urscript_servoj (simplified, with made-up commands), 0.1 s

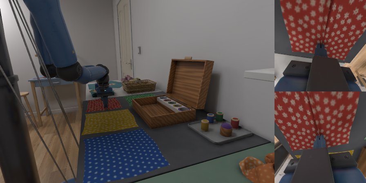R joints -51 12 77 0 -88 -29, 350 116 13, 0 1 -100, 99 -17 0, 2. L joints 13 -8 100 0 -91 -112, 376 282 13, 1 0 -100, -99 16 -1, 2. Torso joints 784. Base. Camera 108 -828 332, 44 87 -24, 89 -46 -4
right: servoj([-0.8861, 0.2044, 1.3436, 0.0016, -1.5430, -0.5133])
right: rq_move(250)
left: servoj([0.2221, -0.1446, 1.7447, 0.0006, -1.5948, -1.9565])
left: rq_move(250)
set_torso([0.784])
set_base([0.000, 0.000, 0.0000])

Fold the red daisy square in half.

right: servoj([-0.8857, 0.2045, 1.3372, 0.0038, -1.5395, -0.5138])
right: rq_move(255)
left: servoj([0.2219, -0.1446, 1.7385, 0.0006, -1.5912, -1.9567])
left: rq_move(255)
set_base([0.000, 0.000, -0.0001])
